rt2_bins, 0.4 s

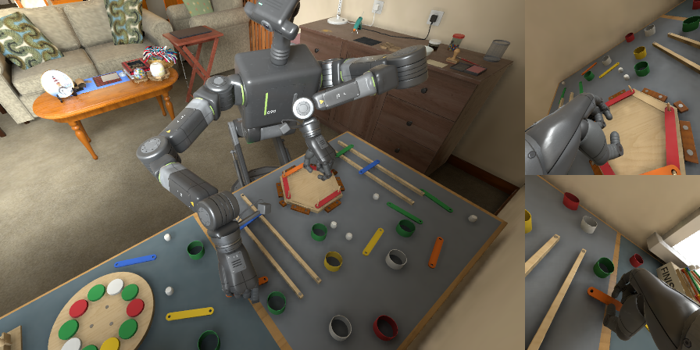R 695 -307 11, 0 0 -100, 100 9 0, 5, tips 17 32 107, 18 59 107, 7 45 64, -10 42 57, -22 41 52. L 432 1 47, 4 -10 -99, -92 -40 0, 13, tips 17 -27 106, 18 -66 108, 6 -44 74, -10 -40 66, -21 -38 59. Base. Camera 940 -333 637, -68 20 -70, 31 95 -3

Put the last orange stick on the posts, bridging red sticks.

0 102 168 160 128 128 163 255 128 128 128 128 128 128 128 128 128 128 128 128 128 128 128 190 163 134 132 129 135 220 128 128 128 128 128 128 128 128 128 128 128 128 128 128 128 128 128 128
